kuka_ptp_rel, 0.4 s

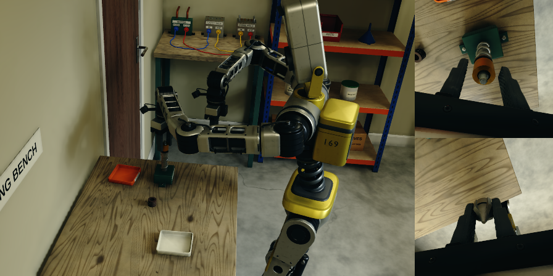R joints 103 21 -98 107 -80 84 -100, 374 -29 1055, 0 0 -100, 8 -100 0, 25. L joints 81 15 -80 68 -101 94 -139, 532 67 1001, 0 0 -100, -19 -98 0, 46. Torso joints 480. Base. Camera -158 1490 1927, 30 -82 -49, -93 -37 6

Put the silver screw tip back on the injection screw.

R: PTP_REL {A1 0.00, A2 -0.08, A3 -0.01, A4 -0.07, A5 0.01, A6 0.01, A7 0.00}
R: GRIP(0.0)
L: PTP_REL {A1 3.25, A2 1.40, A3 1.50, A4 2.31, A5 1.90, A6 3.19, A7 0.89}
L: GRIP(50.0)
